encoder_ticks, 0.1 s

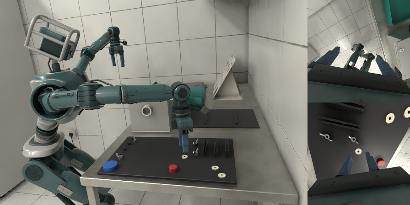R joints 106 51 -116 57 -74 85 1, 553 -461 59, 0 0 -100, 3 -100 0, 41. L joints 158 64 -119 106 -54 114 -108, 327 330 302, 0 0 -100, 49 -87 0, 110. Torso joints 264. Base. Camera 386 -1245 464, 9 96 -27, 99 -12 -10
3255,2627,731,2696,1202,3015,2063,41,3843,2773,690,3250,1439,3344,817,110,264,0,0,2048

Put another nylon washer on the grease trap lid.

3241,2628,732,2697,1201,3001,2063,41,3843,2772,690,3250,1439,3344,817,110,264,0,0,2048
